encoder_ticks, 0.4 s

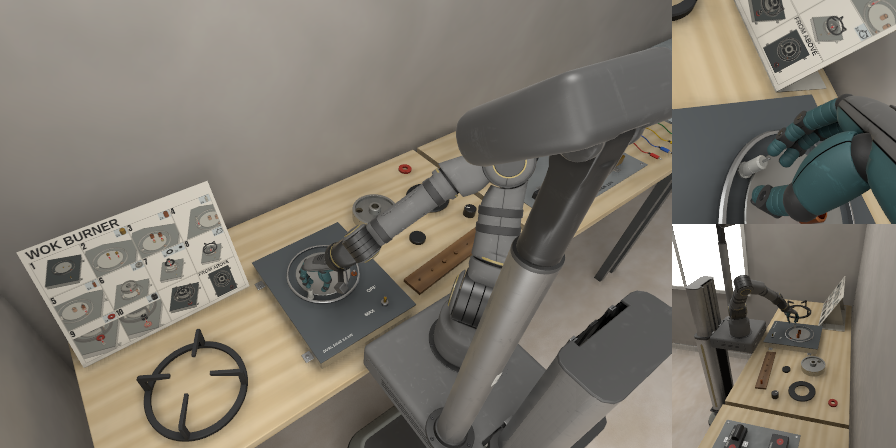R joints 59 36 96 143 84 -33 -102, 360 191 103, 0 0 -100, 87 50 0, 25, tips 12 20 104, 20 58 106, 6 58 105. Torso joints 577. Base. Camera -193 494 938, 59 -39 -71, -55 -83 -1
2722,2463,3135,3671,3004,1676,890,25,12,20,104,20,58,106,6,58,105,577,0,0,2048

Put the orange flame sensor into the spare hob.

2824,2463,3140,3675,2998,1660,916,27,12,19,104,20,58,106,6,59,106,577,0,0,2048
